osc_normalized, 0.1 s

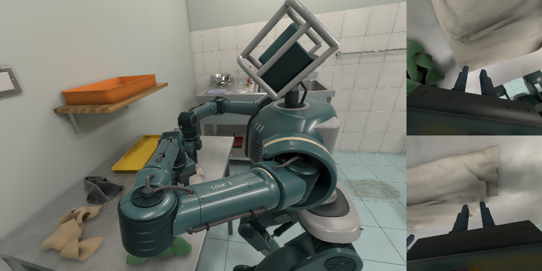R 399 -61 864, 0 1 -100, -6 -100 -1, 26. L 373 142 871, 0 0 -100, -66 -75 0, 27. Base. Camera 121 606 1330, 28 -86 -42, -96 -26 -10

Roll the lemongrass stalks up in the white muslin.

[0.001, 0.000, -0.017, 0.000, 0.000, 0.000, 0.53, -0.004, 0.006, -0.005, 0.000, 0.000, 0.106, 0.51, 0.000, 0.000, 0.000]
